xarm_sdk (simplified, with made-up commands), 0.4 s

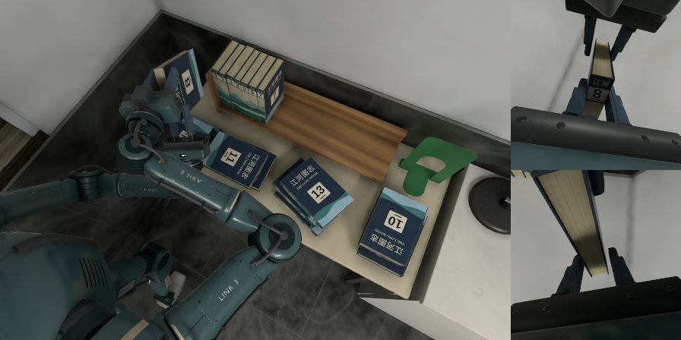R 527 61 1184, 89 42 -16, -44 88 -15, 39. L 503 36 1097, 60 42 68, 45 -88 14, 27. Base. Camera 262 -359 1695, 30 24 -92, 49 -87 -7
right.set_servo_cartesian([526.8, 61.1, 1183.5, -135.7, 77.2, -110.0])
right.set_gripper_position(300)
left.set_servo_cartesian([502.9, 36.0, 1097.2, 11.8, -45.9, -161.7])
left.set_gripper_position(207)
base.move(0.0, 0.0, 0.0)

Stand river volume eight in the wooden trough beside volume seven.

right.set_servo_cartesian([499.1, 49.9, 1197.9, -136.1, 77.3, -110.4])
right.set_gripper_position(478)
left.set_servo_cartesian([502.6, 36.0, 1099.8, 11.9, -45.1, -161.8])
left.set_gripper_position(1)
base.move(0.0, 0.1, 0.0)
